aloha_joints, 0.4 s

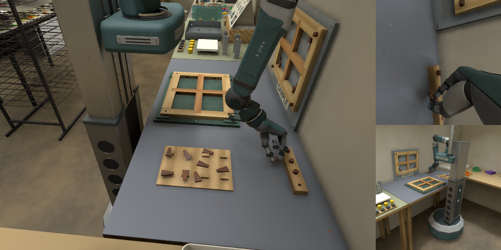R joints 18 76 117 -63 -50, 483 -151 833, 21 -55 -81, 94 35 0, 2, tips 15 35 124, 16 60 125, 6 44 64. Torso joints 836. Base. Camera 249 -693 1366, -8 78 -62, 99 11 1
[0.307, 1.331, 2.046, -1.104, -0.877, 0.02, 0.015, 0.035, 0.124, 0.016, 0.060, 0.125, 0.006, 0.044, 0.064, 0.836, 0.000, 0.000, 0.000]

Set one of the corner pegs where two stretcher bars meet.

[0.308, 1.297, 2.075, -1.099, -0.879, 0.01, 0.015, 0.042, 0.122, 0.016, 0.054, 0.123, 0.006, 0.045, 0.063, 0.836, 0.000, 0.000, 0.000]
